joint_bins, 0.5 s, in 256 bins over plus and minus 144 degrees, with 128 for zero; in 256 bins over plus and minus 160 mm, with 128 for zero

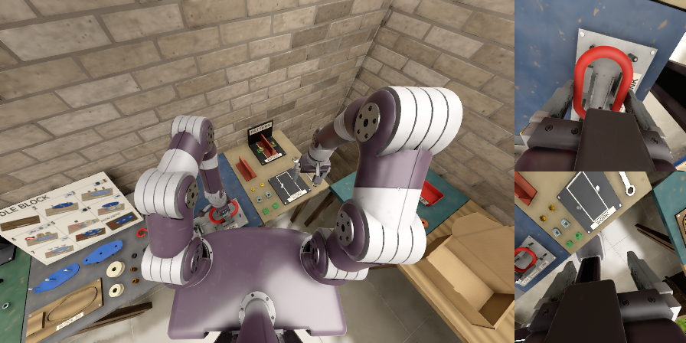R joints 4 5 26 118 0 31 -4, 357 -210 286, 0 0 -100, 0 -100 0, 94. L joints -7 40 37 115 2 -12 -54, 300 159 72, -1 1 -100, -86 -51 0, 91. Torso joints 874. Base. Camera 12 -2 885, 53 -1 -85, -2 -100 0

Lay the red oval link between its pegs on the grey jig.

128 128 128 128 128 128 128 255 127 129 129 128 128 127 128 221 128 128 128 128
